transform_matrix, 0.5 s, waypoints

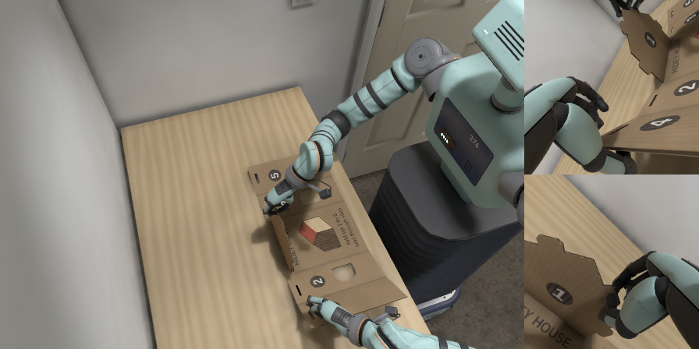R 535 -47 122, 0 9 -100, 100 -2 0, 0, tips 15 37 87, 16 49 90, 5 38 53. L 523 221 82, 22 -26 -94, -60 73 -34, 29, tips 13 -11 91, 13 -68 91, 5 -36 62. Base. Camera 734 446 1080, -17 -54 -83, -95 31 -1
right matrix: 0.019 1.000 0.005 0.535 0.996 -0.019 0.093 -0.047 0.093 0.003 -0.996 0.122; gripper: 0.000; thumb: 0.015 0.037 0.087; index: 0.016 0.049 0.090; middle: 0.005 0.038 0.053
left matrix: -0.773 -0.595 0.219 0.523 -0.634 0.727 -0.263 0.221 -0.002 -0.342 -0.940 0.082; gripper: 0.029; thumb: 0.013 -0.011 0.091; index: 0.013 -0.068 0.091; middle: 0.005 -0.036 0.062
base: 0.000 0.000 0.000

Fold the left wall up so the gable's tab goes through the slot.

right matrix: 0.018 1.000 -0.003 0.535 0.996 -0.018 0.091 -0.047 0.091 -0.004 -0.996 0.115; thumb: 0.017 0.049 0.081; index: 0.018 0.035 0.082; middle: 0.005 0.038 0.052
left matrix: -0.772 -0.553 0.314 0.523 -0.636 0.669 -0.384 0.141 0.002 -0.497 -0.868 0.167; gripper: 0.028; index: 0.013 -0.068 0.092
